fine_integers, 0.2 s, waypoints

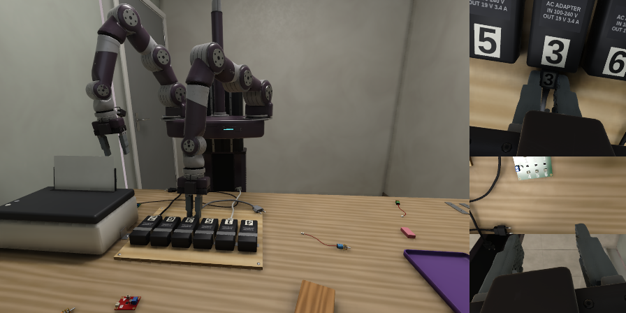R 293 -338 210, -11 7 -99, 14 -99 -9, 60. L 430 -9 37, 16 -1 -99, -2 -100 1, 18. Base. Camera 1075 203 396, -96 -11 -24, -11 99 -2
29328,-33795,21046,-30482,-2172,1621,5988,43024,-856,3683,31220,-291,2565,1789,0,0,0

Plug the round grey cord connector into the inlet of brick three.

29453,-33712,21072,-30487,-2168,1667,5988,44048,-857,3732,31247,-440,2983,0,27,8,2
